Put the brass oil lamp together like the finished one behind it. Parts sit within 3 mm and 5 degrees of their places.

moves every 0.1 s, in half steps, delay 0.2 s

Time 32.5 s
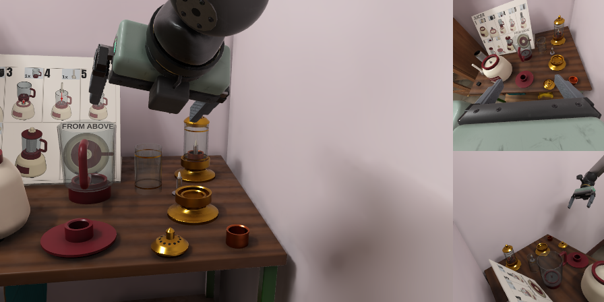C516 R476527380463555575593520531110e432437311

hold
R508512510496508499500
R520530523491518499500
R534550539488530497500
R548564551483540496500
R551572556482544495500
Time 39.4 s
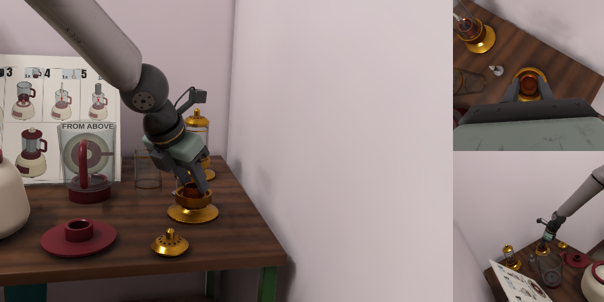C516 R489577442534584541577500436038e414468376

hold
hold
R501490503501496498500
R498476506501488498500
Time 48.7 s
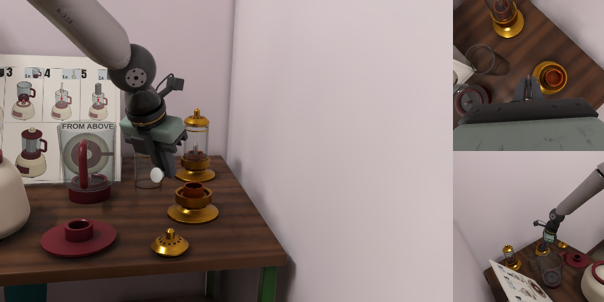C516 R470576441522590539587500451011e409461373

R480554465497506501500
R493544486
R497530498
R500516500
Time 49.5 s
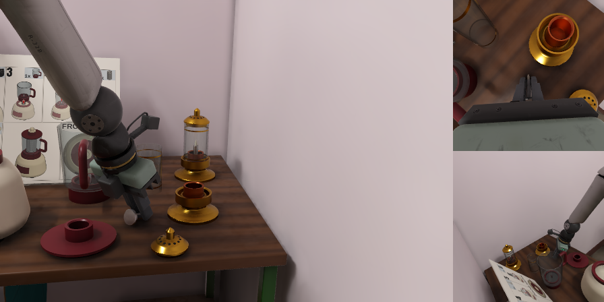C516 R465589432523590537585500447013e417463370

hold
hold
R502498501492500504500
R502494501486500510500
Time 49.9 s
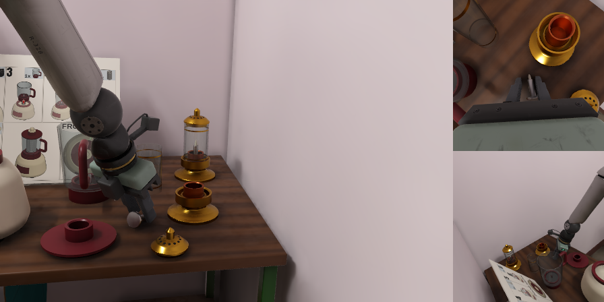C516 R465589432523590537585500447029e417463370

R497486505478500514500
R503484499472500517500
R499488502469500518500
R499494497472500517500
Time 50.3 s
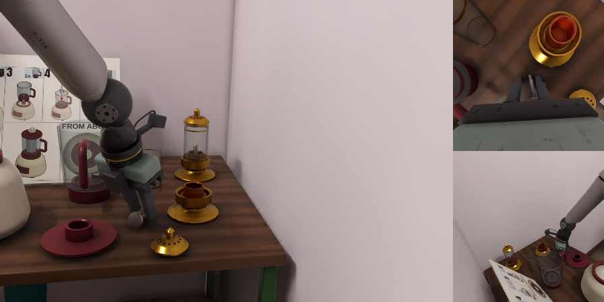C516 R465587433513597522585501447029e403469380

R499496497472500517500
R499496497471500519500
R499498497471500519500
R499498497471500519500
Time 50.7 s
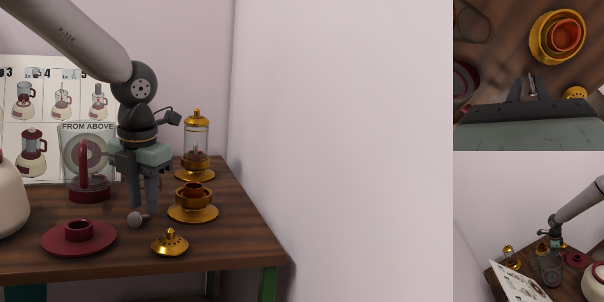C516 R465585432502600503585500447029e404480385

R497498498471500519500
R498498496473500518500
R499500497478500514500
R498500499484500509500
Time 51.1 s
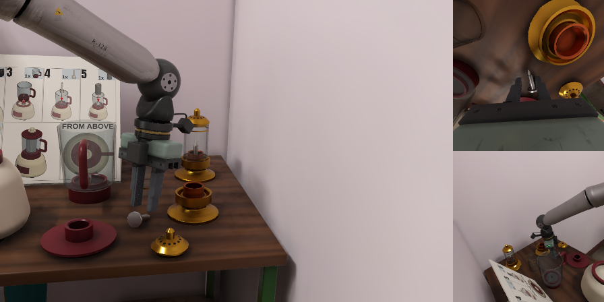C516 R465585432486597478585500447029e412493388

R497500501492500504500
R498500499
hold
hold
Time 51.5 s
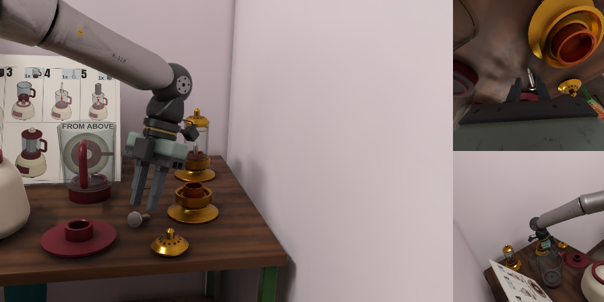C516 R465585431482594471585500447029e416499388

hold
R503504499500492500500
R504508498500482500500
R503510495500478500500
